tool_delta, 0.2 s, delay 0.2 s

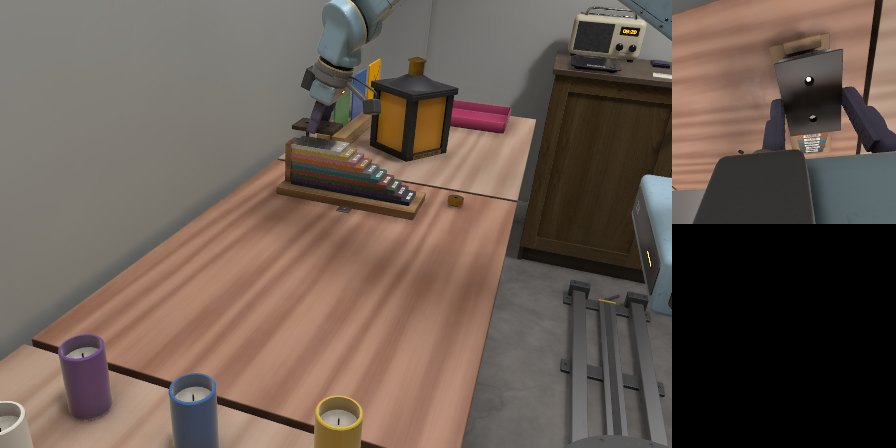R -23 321 1051, -29 95 10, 33 0 94, 55. Base. Camera 459, 2 44 90, 100 -5 0

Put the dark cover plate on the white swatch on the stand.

R496500510500500500495 B500500500
